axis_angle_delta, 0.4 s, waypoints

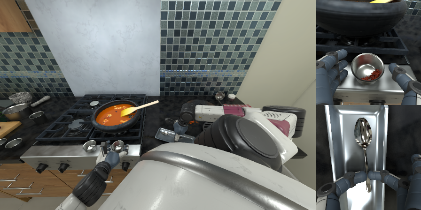R 256 -497 920, 21 -4 -98, 33 -94 11, 0, tips 0 -12 129, 23 87 141, 0 6 131, -23 87 140. L 467 -220 961, 53 -74 -41, -81 -59 0, 83, tips 0 51 145, 23 -50 147, 0 -50 147, -23 -50 147. Camera 92 -72 1472, 48 -67 -57, -81 -58 0

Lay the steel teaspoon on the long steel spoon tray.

right position: 0.0 0.0 0.0; rotation: 0.99 0.12 0.08 0.1; gripper: 0.6; thumb: 0.0 -0.4 0.0; middle: 0.0 0.3 0.0; ring: 0.0 0.0 0.0
left position: -0.9 1.4 2.2; gripper: 8.4; thumb: 0.0 0.0 0.0; index: 0.0 0.0 0.0; middle: 0.0 0.0 0.0; ring: 0.0 0.0 0.0
